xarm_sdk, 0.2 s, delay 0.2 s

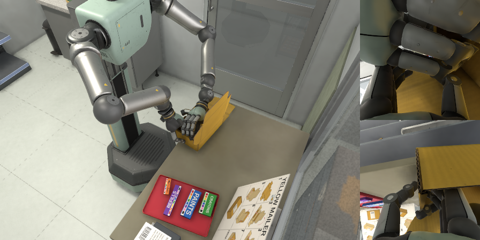R 486 -158 875, 50 1 -87, 7 100 6, 6, tips 0 -11 144, 23 13 145, 0 13 146, -23 11 146. L 524 -168 942, 16 -97 -18, 28 22 -93, 23, tips 0 18 143, 23 -23 147, 0 -22 147, -23 -23 147. Base. Camera 888 -810 1934, -35 54 -77, 86 52 -3
right.set_servo_cartesian([486.3, -158.4, 875.3, 176.3, 29.8, 173.9])
right.set_gripper_position(43)
right.move_thumb(0.0, -11.5, 144.3)
right.move_index(23.0, 12.8, 144.9)
right.move_middle(0.0, 12.6, 146.3)
right.move_ring(-23.0, 11.0, 146.4)
left.set_servo_cartesian([524.2, -168.3, 942.2, -101.0, 18.2, -173.9])
left.set_gripper_position(153)
left.move_thumb(0.0, 17.9, 143.2)
left.move_index(23.0, -23.0, 146.6)
left.move_middle(0.0, -22.4, 146.7)
left.move_ring(-23.0, -22.8, 146.6)
base.move(0.0, 0.0, 0.0)

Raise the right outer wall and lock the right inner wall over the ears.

right.set_servo_cartesian([487.8, -158.6, 874.8, 176.1, 29.7, 173.8])
right.set_gripper_position(55)
right.move_thumb(0.0, -12.3, 144.3)
right.move_index(23.0, 13.8, 144.9)
right.move_middle(0.0, 13.2, 145.9)
right.move_ring(-23.0, 11.7, 147.0)
left.set_servo_cartesian([522.4, -159.6, 983.9, -102.1, 16.8, -174.2])
left.set_gripper_position(573)
left.move_thumb(0.0, 71.0, 141.7)
left.move_index(23.0, -33.1, 146.6)
left.move_middle(0.0, -33.7, 146.7)
left.move_ring(-23.0, -32.9, 146.7)
